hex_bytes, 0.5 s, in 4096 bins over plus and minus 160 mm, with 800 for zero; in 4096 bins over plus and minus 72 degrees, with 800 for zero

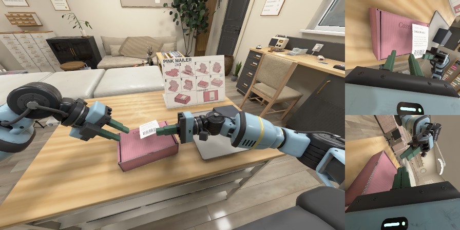R -47 316 277, -98 2 -18, -6 -98 19, 0. L -176 305 258, 56 80 21, 76 -60 25, 34. Base. Head -14 41. Camera 456, 0 65 76, 100 0 0

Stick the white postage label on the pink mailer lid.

81D5B980183A7EB936FEF94DA9FA72AFA8D3826AFB800800800800800
